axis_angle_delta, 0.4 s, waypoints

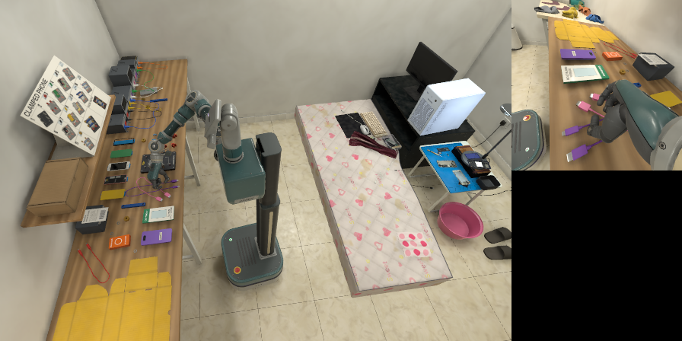R 422 -249 44, -25 33 -91, 69 72 7, 11, tips 17 28 106, 18 65 107, 6 43 73, -10 40 65, -22 39 59. Base. Camera 137 699 1305, -15 -58 -80, -97 25 -1

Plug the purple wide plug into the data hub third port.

position: -1.8 -3.3 1.1; rotation: 0.00 -0.01 1.00 22.6; thumb: 0.0 0.0 0.1; index: 0.0 0.0 0.1; middle: 0.0 0.0 0.1; ring: 0.0 -0.1 0.0; little: 0.0 0.0 0.0
base: 0.0 0.0 0.0
